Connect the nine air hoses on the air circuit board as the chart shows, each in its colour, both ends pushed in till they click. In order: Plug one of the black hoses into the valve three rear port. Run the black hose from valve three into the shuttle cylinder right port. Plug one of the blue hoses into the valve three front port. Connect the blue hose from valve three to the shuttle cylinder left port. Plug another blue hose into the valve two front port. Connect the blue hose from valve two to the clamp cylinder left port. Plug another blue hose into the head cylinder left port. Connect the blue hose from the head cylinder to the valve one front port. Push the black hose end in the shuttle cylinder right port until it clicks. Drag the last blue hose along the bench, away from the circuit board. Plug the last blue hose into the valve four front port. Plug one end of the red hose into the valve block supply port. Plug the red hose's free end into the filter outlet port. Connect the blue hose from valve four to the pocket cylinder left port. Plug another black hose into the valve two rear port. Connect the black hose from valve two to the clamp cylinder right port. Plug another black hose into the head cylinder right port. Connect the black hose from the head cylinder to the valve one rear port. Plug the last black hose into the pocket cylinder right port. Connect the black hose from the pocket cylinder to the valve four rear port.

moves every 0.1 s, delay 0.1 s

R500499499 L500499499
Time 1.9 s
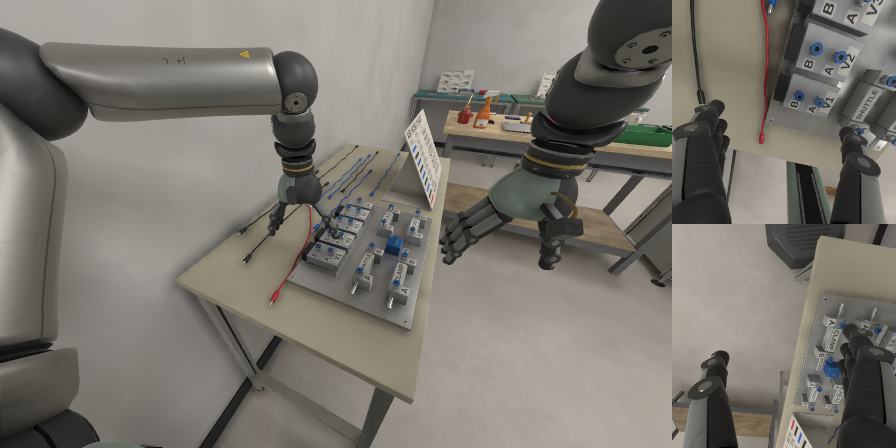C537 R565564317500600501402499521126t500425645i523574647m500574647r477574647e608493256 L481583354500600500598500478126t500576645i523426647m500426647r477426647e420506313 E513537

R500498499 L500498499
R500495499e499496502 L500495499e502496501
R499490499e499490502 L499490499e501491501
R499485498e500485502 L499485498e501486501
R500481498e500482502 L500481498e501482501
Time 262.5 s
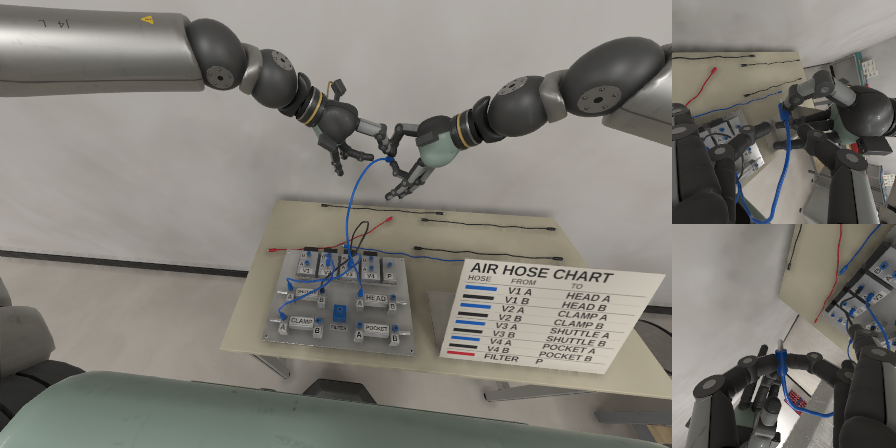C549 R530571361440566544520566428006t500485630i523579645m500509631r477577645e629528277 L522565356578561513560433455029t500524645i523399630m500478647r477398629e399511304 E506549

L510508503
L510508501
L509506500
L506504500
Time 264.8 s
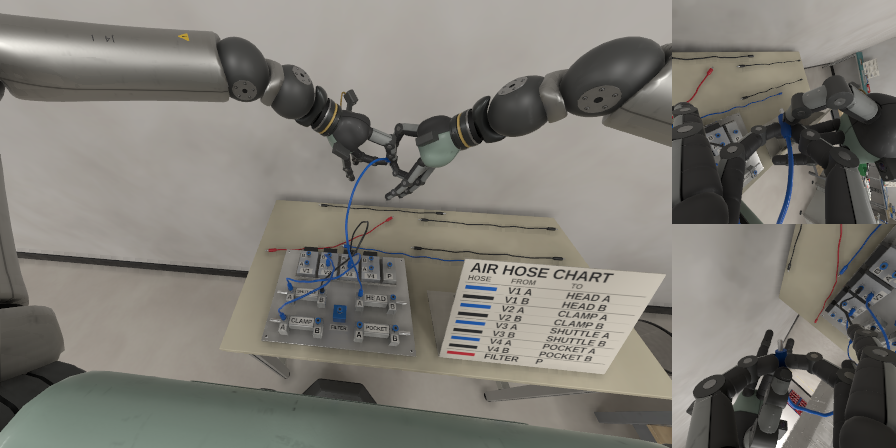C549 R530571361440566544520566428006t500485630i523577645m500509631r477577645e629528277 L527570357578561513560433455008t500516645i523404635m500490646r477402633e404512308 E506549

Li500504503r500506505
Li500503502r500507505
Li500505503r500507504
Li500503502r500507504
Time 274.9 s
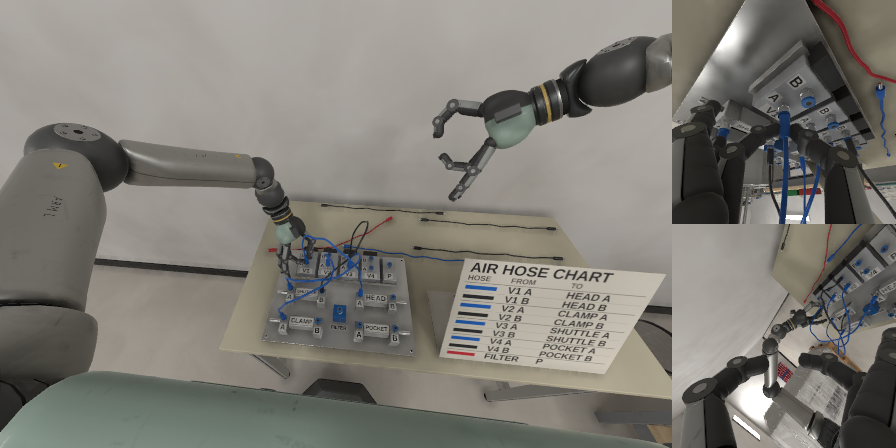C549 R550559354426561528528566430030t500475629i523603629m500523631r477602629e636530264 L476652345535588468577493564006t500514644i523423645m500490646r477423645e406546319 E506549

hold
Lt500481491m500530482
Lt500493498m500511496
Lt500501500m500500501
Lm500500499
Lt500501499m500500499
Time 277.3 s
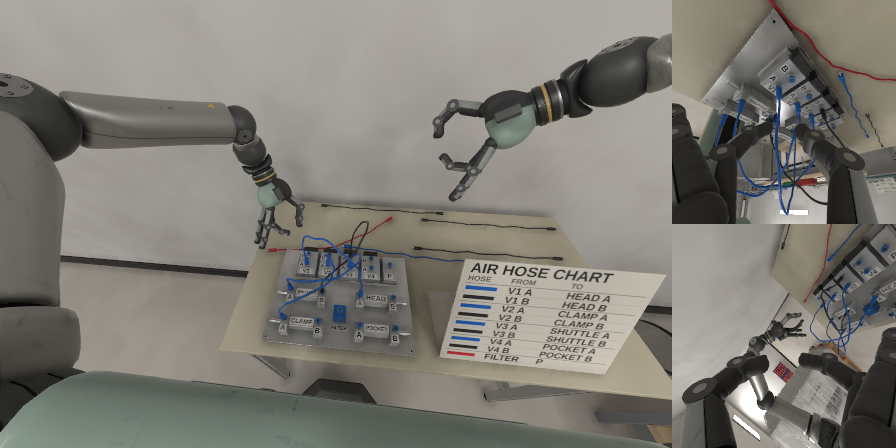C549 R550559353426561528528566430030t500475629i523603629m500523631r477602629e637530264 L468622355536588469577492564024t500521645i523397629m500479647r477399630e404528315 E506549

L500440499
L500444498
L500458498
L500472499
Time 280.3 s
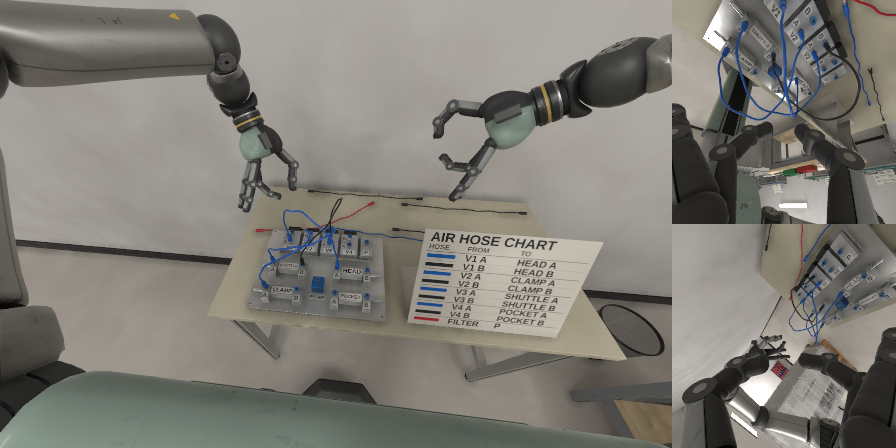C549 R550559353426562528528565430030t500475629i523603629m500523631r477602629e638530263 L469590355535588468577492564024t500521645i523397629m500479647r477399630e407511308 E506549

L499501500
hold
hold
Rt500500501m500501500
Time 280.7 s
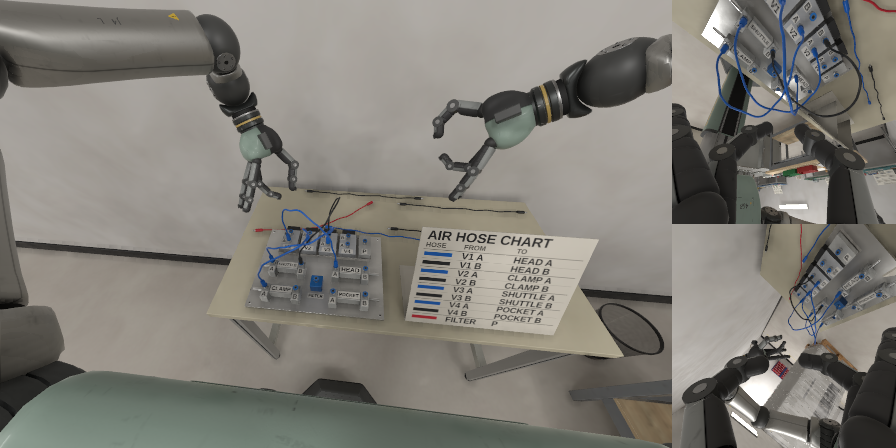C549 R550559354426561528528566430030t500475629i523603629m500523631r477602629e636530264 L468590355535588468577492564024t500521645i523397629m500479647r477399630e406511309 E506549

Rt500493507m500507506
Rt500478516m500524515
Rt500462517m500536516
Rt500459510m500540510
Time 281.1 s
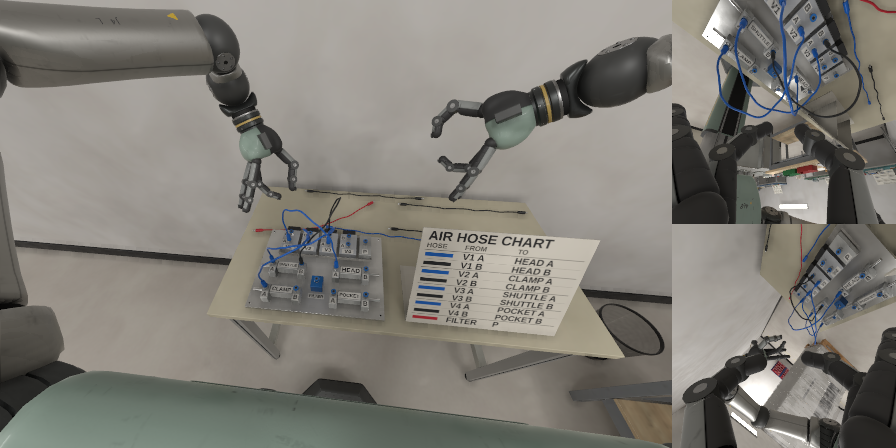C549 R550559354426561528528566430044t500469635i523603629m500530637r477602629e637530264 L468590355535588469577492564024t500521645i523397629m500479647r477399630e406511309 E506549

Rt500470503
Rt500482499m500517499
Rt500490498
hold
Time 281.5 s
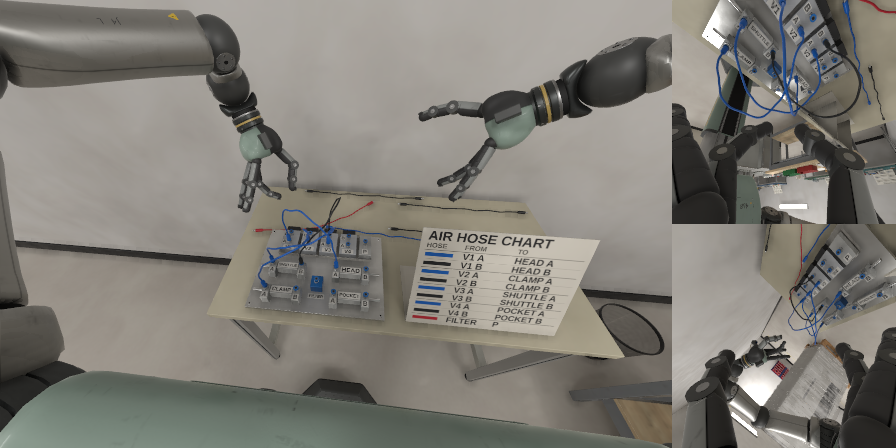C549 R550559354426561528528566430123t500429646i523603629m500570647r477602629e637530264 L468590355535588468577492564024t500521645i523397629m500479647r477399630e406511309 E506549

R499499498t500501499m500498500 L500498498t500502500m500499500
R496500497497502499500t500505500m500494500 L500495499502501498500t500503500m500498500
R492502494494505498500t500508500m500491500 L501491500505503495500
R485505491489509496500t500510500m500490500 L501484501508506491500
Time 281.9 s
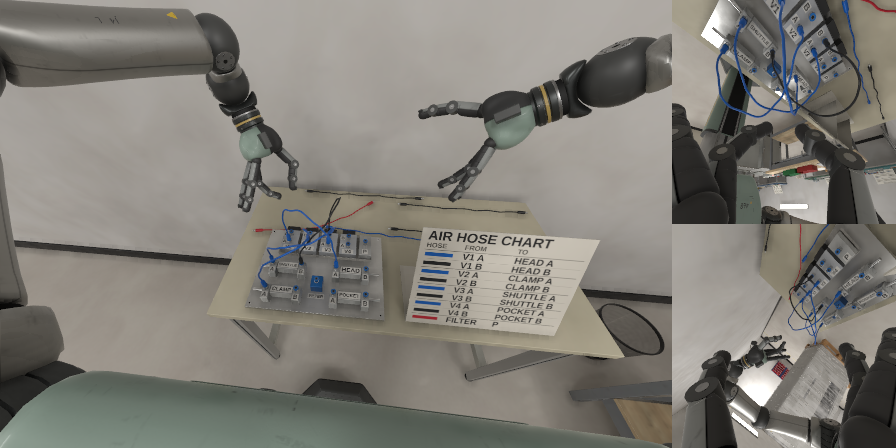C549 R549559353427562527528564429125t500428645i523603629m500571647r477602629e636530264 L468589355536588469577491563026t500523645i523397629m500479647r477399630e405511308 E506549

R479507487484513495500t500510499m500489499 L501478502511508487500
R475508485482516494500t500508499m500490499 L502475502514508485500
R472509484481518493500t500506499m500490499 L503472503517508484500
R470511482482520492500t500506500m500490500 L504471503519507484500
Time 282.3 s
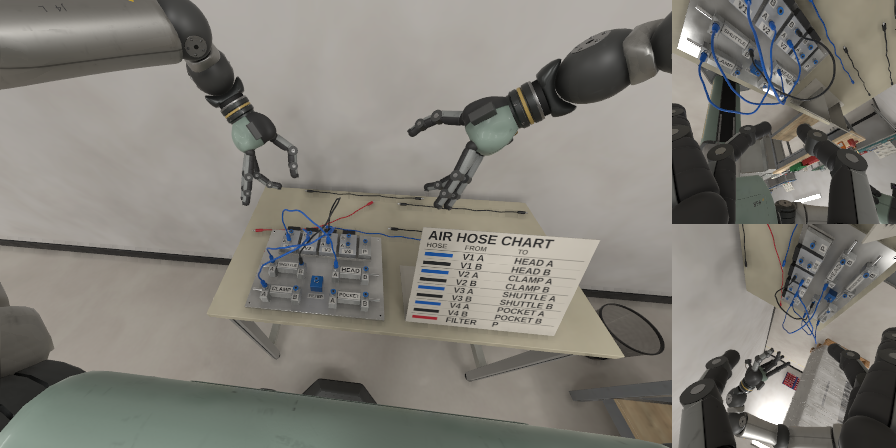C549 R542562349436572525517546413101t500439645i523603629m500557647r477602629e633526269 L470581357548585478579468552029t500524645i523397629m500478647r477399630e396512303 E506549

R470511482483521492500t500506500m500489500 L504472503519506485500
R469512481484522492500t500508500m500488500e471477525 L504472503520505485500
R469513480486523492500t500509500m500488500e467477525 L504473503520504486500
R466514478489525492500t500509500m500488500 L504474502519502487500
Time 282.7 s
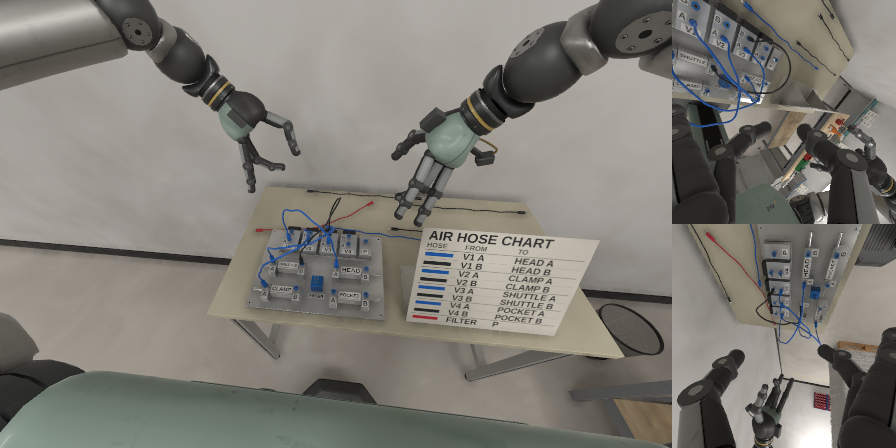C549 R529568341452585522492521403083t500445645i523603629m500545646r477602629e623517279 L473568359565576496573439530029t500524645i523397629m500478647r477399630e383517294 E506549

R465514478491525492500t500509500m500488500 L504477502517501489500
R464515477493525494500t500509500m500488500 L503484501513501492500
R461516476496526496500t500509500m500488500 L502490500508501495500
R460517475499526498500t500509500m500495500e448478518 L501495500503500497500
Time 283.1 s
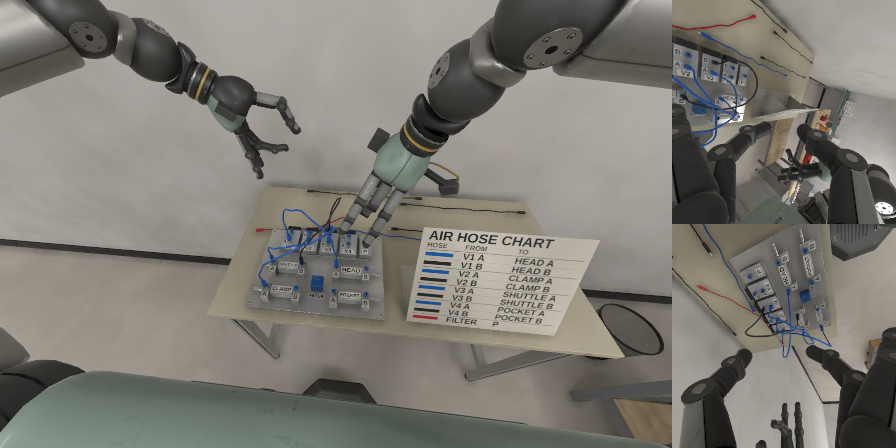C549 R514574332470593524458510410060t500454645i523603629m500532646r477602629e606509291 L475558361576563512563423511029t500524645i523397629m500478647r477399630e375523287 E506549

R458519472501526501500t500509500m500495500e444476513 L502498499501500499500
R456521470502526505500t500511500e444485513
R458523471503524509500t500512500e447497515
R466529476503519510500t500509500m500500501e454506516
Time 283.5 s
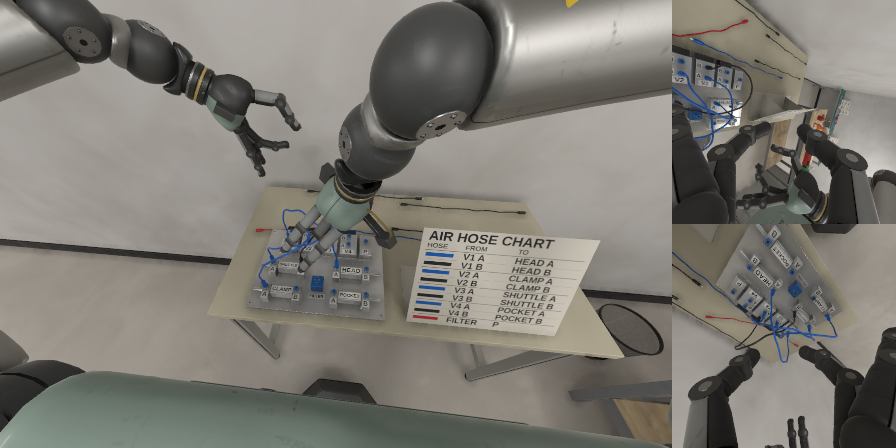C549 R496583321480592533427509433043t500464645i523603629m500524646r477602629e582500297 L475558361578561513561421508029t500524645i523397629m500478647r477399630e374524286 E506549

R475536482502513509500t500507498i500498502m500488497r500498502e461514516
R487542490501507506500t500502500i500500499m500499500r500501500e472522517
R496548495t500503500e479528518 L502499499
R500552497t500502500e483532518
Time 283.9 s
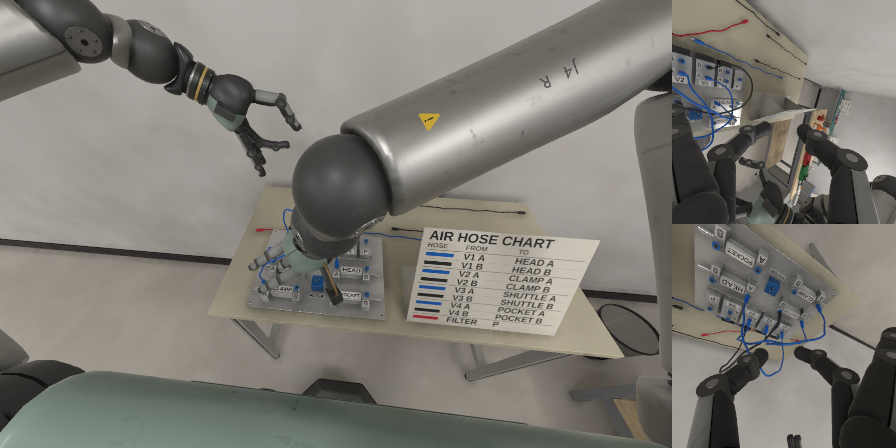C549 R484598313478589540413501450028t500473644i523602629m500518645r477602629e564505304 L475558361578561513561421508029t500524645i523397629m500478647r477399630e374524286 E506549

R501552497500500501500i500503497e484535517
R501552498t500502500e486537516
R501552498i500504496e491546517
R501550499i500504496
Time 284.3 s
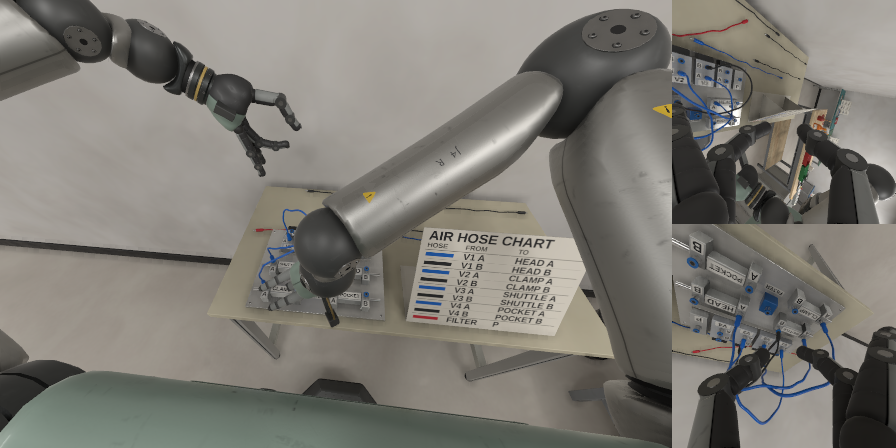C549 R483622313477589540413500451030t500474645i523600632m500522646r477602630e556519311 L475557361578561513561421508029t500524645i523397629m500478647r477399630e374524286 E506549

R501546501
R499535506
R497522510
R496512514
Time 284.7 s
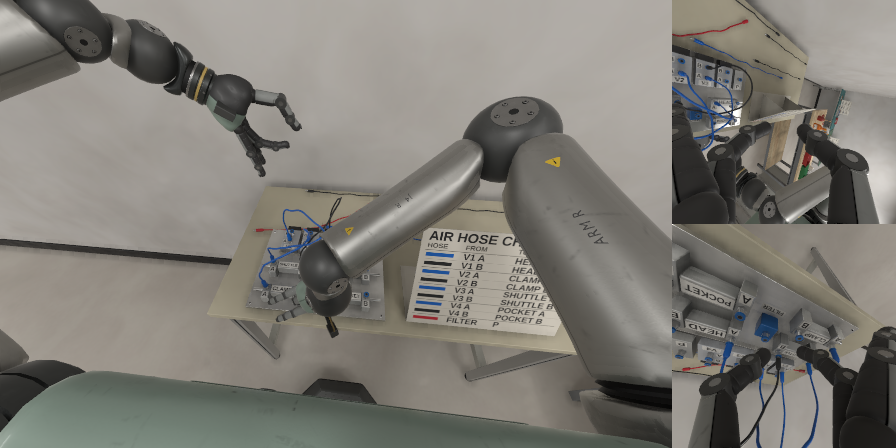C549 R483640314477589540413500451029t500475645i523600632m500522646r477602630e554537315 L475558361578561513561421508029t500524645i523397629m500478647r477399630e374524286 E506549

R495505517
R495502520e502500500
R494502520e502500500
R494502519
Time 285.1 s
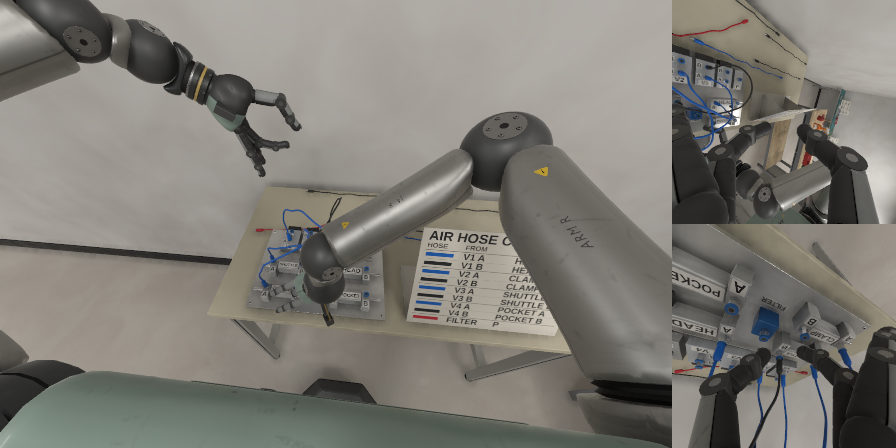C549 R481645322477589541413500451029t500475645i523600632m500522646r477602630e555540316 L475557361578561513561421508029t500524645i523397629m500478647r477399630e374524286 E506549

R495502519
R495502519
R495502518
R494502517
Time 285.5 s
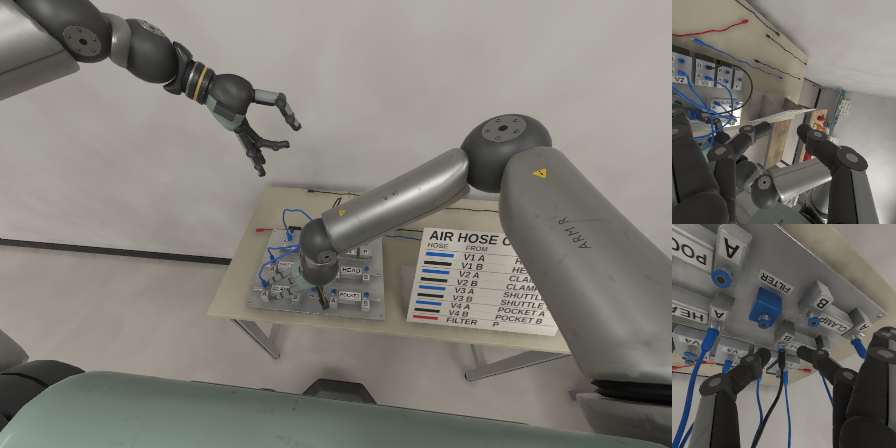C549 R478646331477588541413500451029t500475645i523600632m500522646r477602630e555541316 L475557361578561513561421508029t500524645i523397629m500478647r477399630e374524286 E506549

R495501515
R497501510
R499500506
R500499502
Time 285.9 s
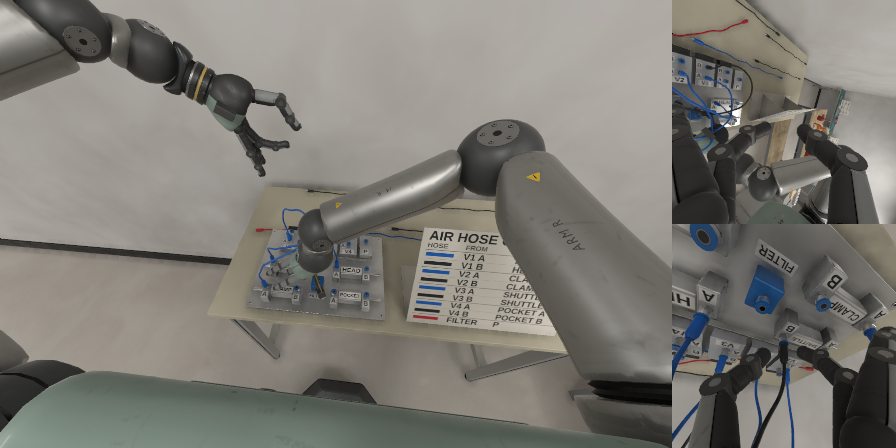C549 R475647338477589540413500451029t500475645i523600632m500522646r477602630e554543316 L475557361578561513561421508029t500524645i523397629m500478647r477399630e374524286 E506549

hold
R501499499
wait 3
R502499498 L502499499
R503499498 L503499499
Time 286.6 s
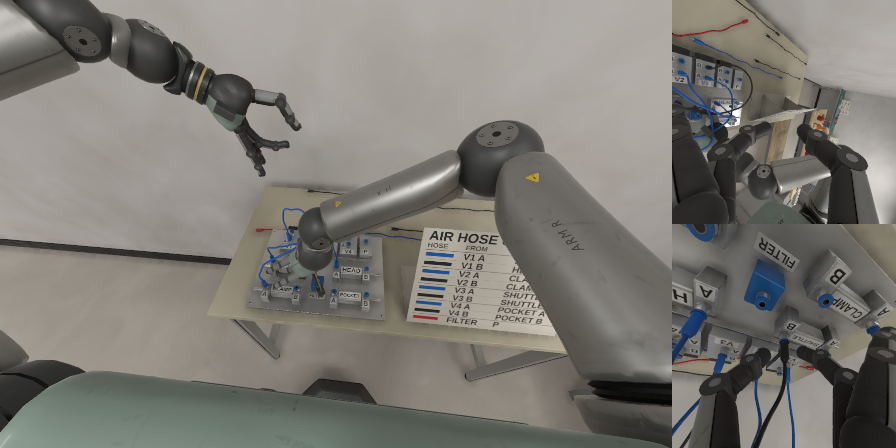C549 R475647339477588541413500451029t500475645i523600632m500522646r477602630e554543316 L475557361578561513561421508029t500524645i523397629m500478647r477399630e374524286 E506549

hold
hold
L502499498
hold
R500500500
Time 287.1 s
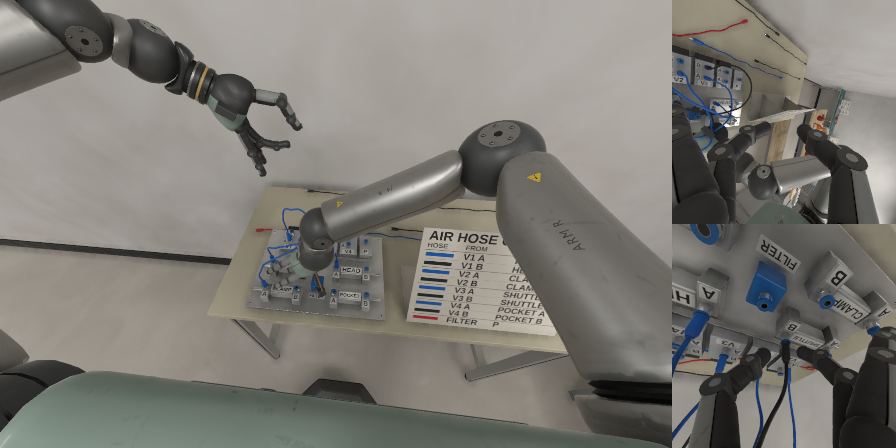C549 R476647339477588541413500451029t500475645i523600632m500522646r477602630e555543316 L476557361578561513561421508029t500524645i523397629m500478647r477399630e374524286 E506549

R499501502
R497502505
R495503507
R494504509e492504500
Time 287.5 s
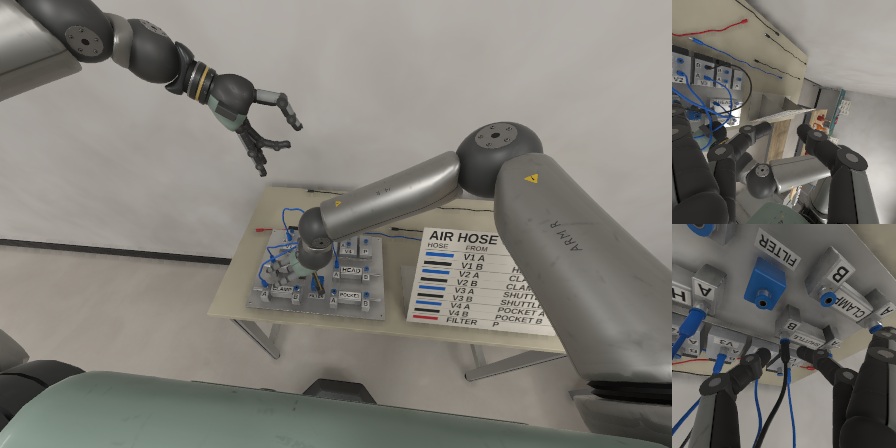C549 R475648340477588541413500451029t500475645i523600632m500522646r477602630e554543316 L476557361578561513561421508029t500524645i523397629m500478647r477399630e374524286 E506549

R494504509e491504500
R494503508e493505500
R496503507e495505500
R498501505e497503500
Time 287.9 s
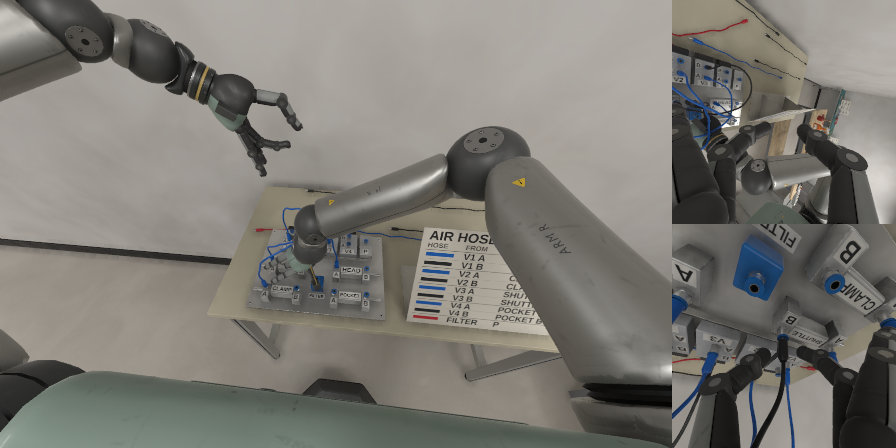C549 R472650344477589541413500451029t500475645i523600632m500522646r477602630e551545316 L476557361578561513561421508029t500524645i523397629m500478647r477399630e374524286 E506549

Re497501500
hold
hold
Rt500503500i500503497m500497500r500501499
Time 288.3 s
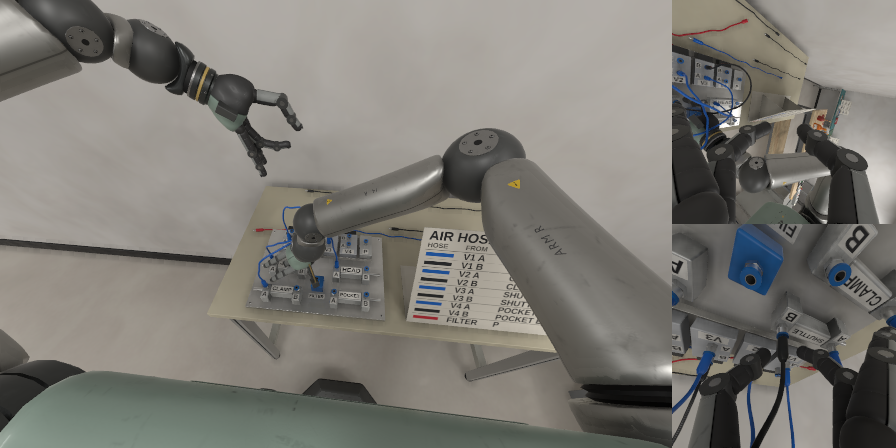C549 R471651346477588541413500451029t500475645i523600632m500522646r477602630e550545316 L476557361578561513561421508029t500524645i523397629m500478647r477399630e374524286 E506549

Rt500505500m500495500
hold
Rt500505500m500495500
Rt500505500m500495500
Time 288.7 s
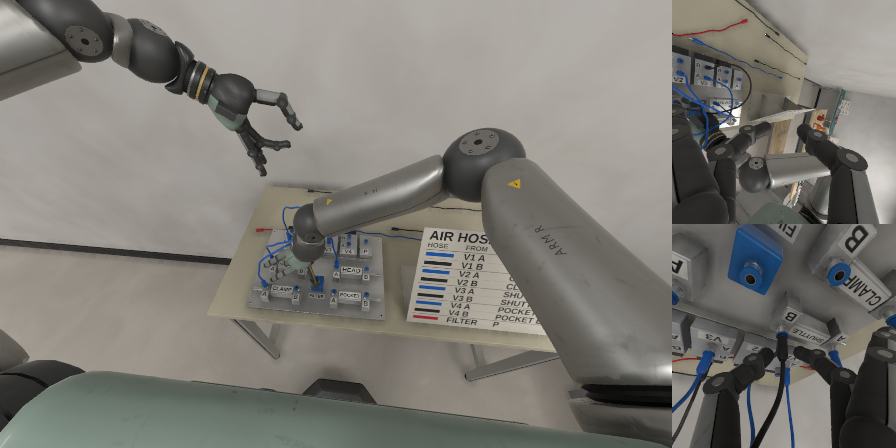C549 R471651346477588541413500451021t500479645i523599632m500518646r477601631e550545316 L476557361578561513561421508029t500524645i523397629m500478647r477399630e374524286 E506549

Rt500505500m500495500
Rt500505500m500495500
Rt500505500m500495500
Rt500505500m500495500
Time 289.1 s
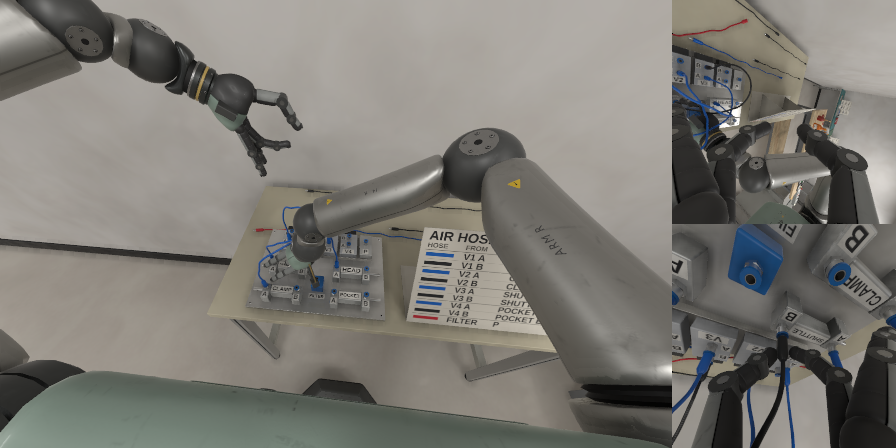C549 R471651346477588541413500451011t500484645i523599633m500513647r477601631e550545316 L476557361578561513561421508029t500524645i523397629m500478647r477399630e374524286 E506549

Rt500499500m500495500
Rt500504498i500503497m500493497r500501499
Rt500510496i500501500m500485493r500498501
Rt500516493i500497502m500479488r500495504
Rt500516493i500495504m500479489r500493505
Rt500516493i500494505m500478488r500495504
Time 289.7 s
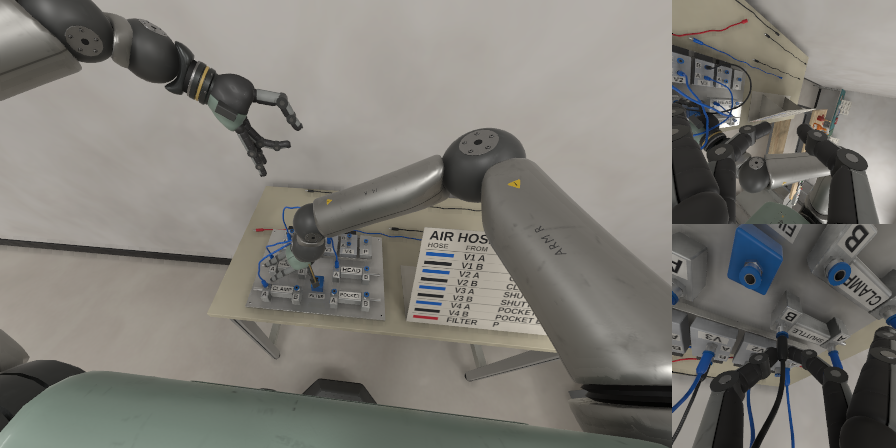C549 R471651346477588541413500451006t500486645i523598633m500510646r477597634e550545316 L476557361578561513561421508029t500524645i523397629m500478647r477399630e374524286 E506549

Rt500522489i500493505m500469481r500497502
Rt500525487m500465477r500499501
R501500498t500525486m500464476
R501501498t500525486i500496503r500498501
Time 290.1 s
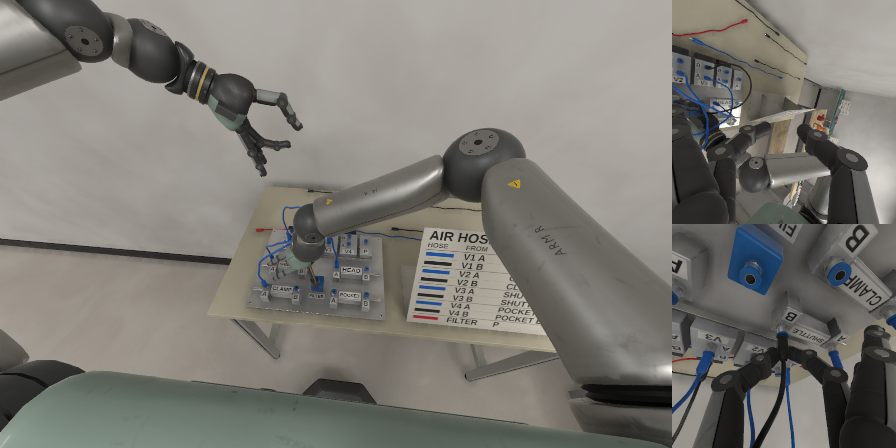C549 R471651346477588541413500451004t500487644i523590639m500509646r477590639e550545316 L476557361578561513561421508029t500524645i523397629m500478647r477399630e374524286 E506549

R501503498i500495503r500499501
R501506498
R502508498i500499500m500463475r500498501
R502508496t500522488i500499500m500468478r500499501
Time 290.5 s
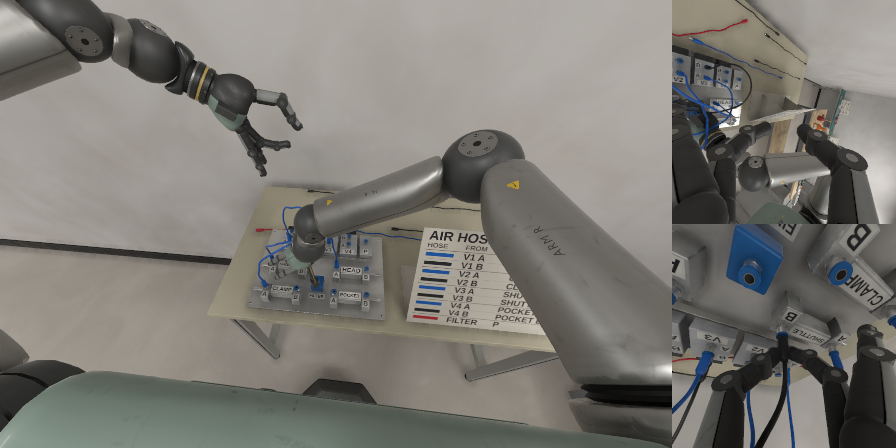C549 R471651347477588542413500451000t500490643i523585642m500506645r477589640e550546316 L476557361578561513561421508029t500524645i523397629m500478647r477399630e374524286 E506549

R503503492i500498501m500471480
R503499492i500496502r500498501
R503497492t500494502i500518487m500503503r500515488
R502496493t500498501m500501501r500515488
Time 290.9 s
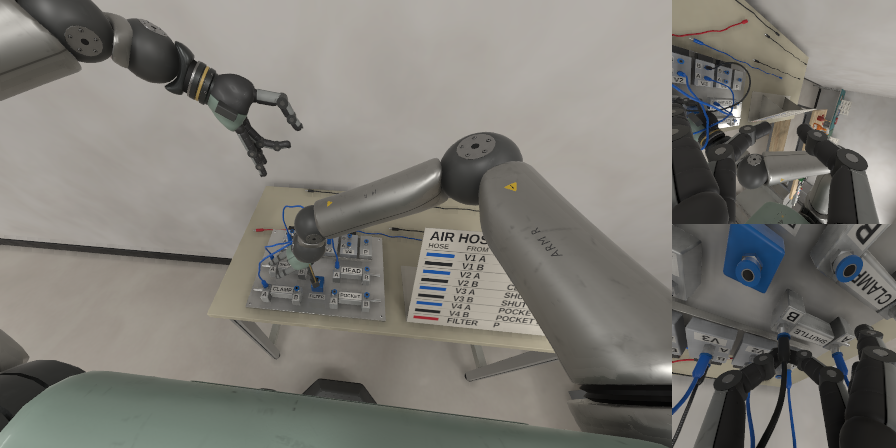C549 R471652347477588542413500451000t500492643i523583643m500503644r477588641e551547315 L476558361578561513561421508029t500524645i523397629m500478647r477399630e375524286 E506549

R502496493t500508497i500513491m500486493r500510492
Rt500520490i500498502m500471481r500497502
R502498494t500524487m500465475
Rt500522487i500494505m500466475r500494505
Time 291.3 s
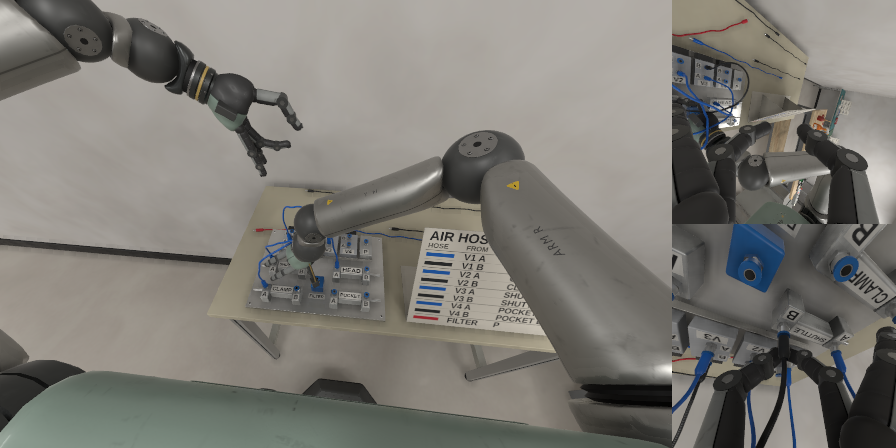C549 R471651346477588541413500451000t500491643i523598633m500504646r477599632e551546315 L476557361578561513561421508029t500524645i523397629m500478647r477399630e374524286 E506549

Rt500522487i500494504m500466475r500493505
Rt500520489i500497502m500469478r500496503
Rt500507495i500503498m500486490r500502498
Rt500491500i500509493m500509499r500509493
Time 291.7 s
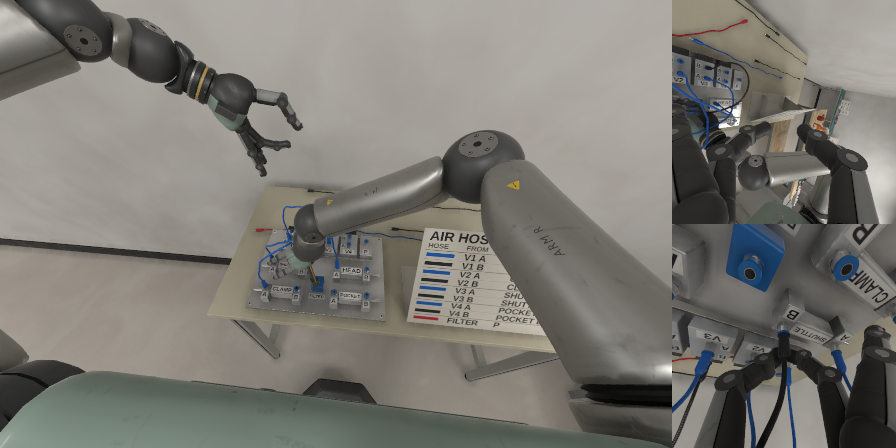C549 R471651346477588541413500451000t500492643i523591639m500503645r477591638e551546315 L476557361578561513561421508029t500524645i523397629m500478647r477399630e374524285 E506549

Rt500484502i500509493m500519501r500511491
Rt500485502i500507494m500520501r500509493
Rt500487502i500505496m500518502
Rt500493501m500507501
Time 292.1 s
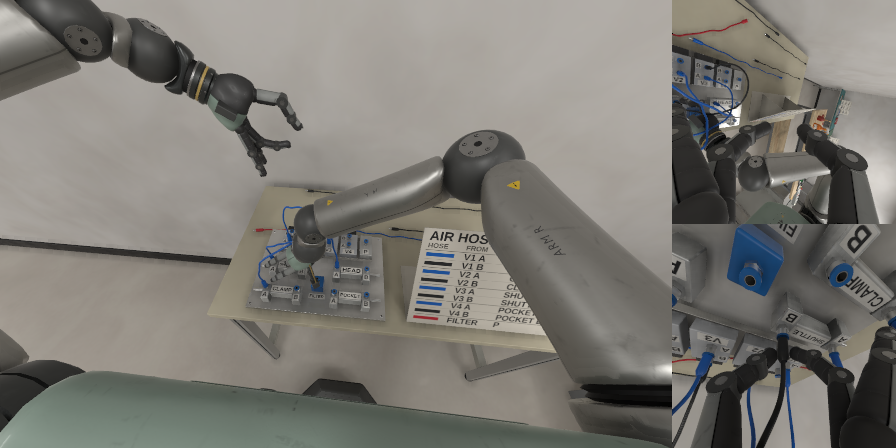C549 R471651345477588541413500451019t500481644i523600632m500517646r477601631e551546316 L476557361578561513561421508029t500524645i523397629m500478647r477399630e374524286 E506549

Rt500497500m500501500
Rm500498500
Ri500501499
R501498498
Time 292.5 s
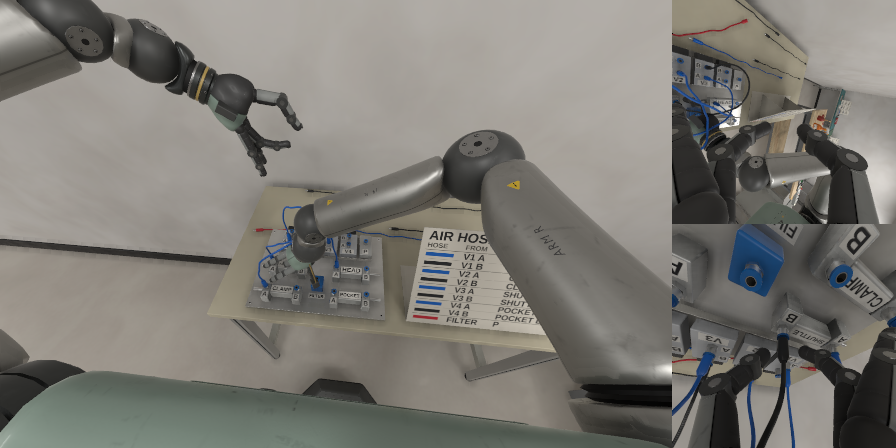C549 R471651346477588541413500451032t500475645i523602630m500524647r477603629e551546316 L476557361578561513561421508029t500524645i523397629m500478647r477399630e374524286 E506549

R502497496
R503496495
R503495495
R503495495
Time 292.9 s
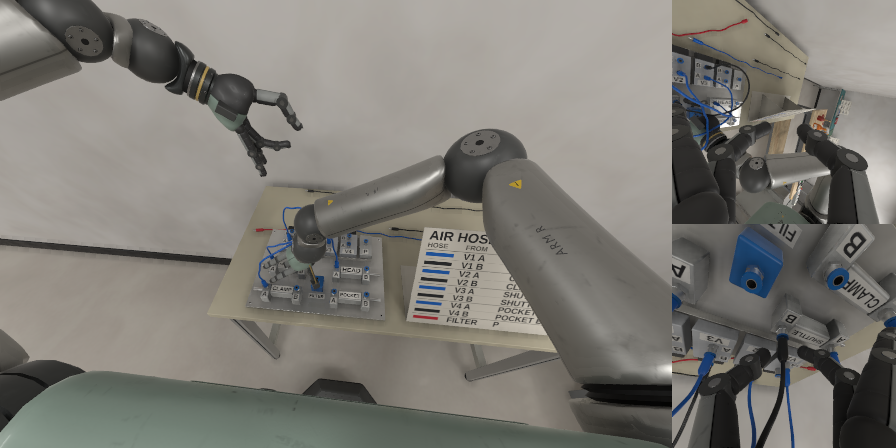C549 R472651345477588541413500451031t500475645i523601630m500523647r477603629e551545316 L476557361578561513561421508029t500524645i523397629m500478647r477399630e374524286 E506549

R503496496
hold
hold
hold
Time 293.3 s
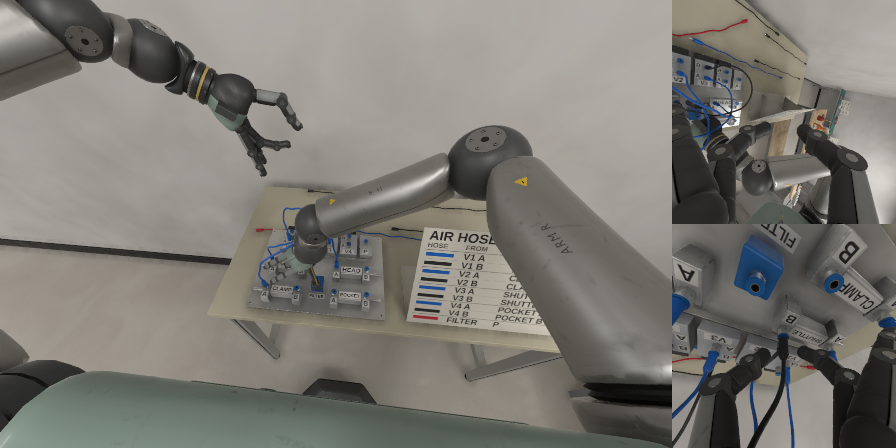C549 R472649344477588541413500451031t500475645i523601630m500523647r477603629e552544316 L476557361578561513561421508029t500524645i523397629m500478647r477399630e374524286 E506549

hold
hold
R500500500
R499501502
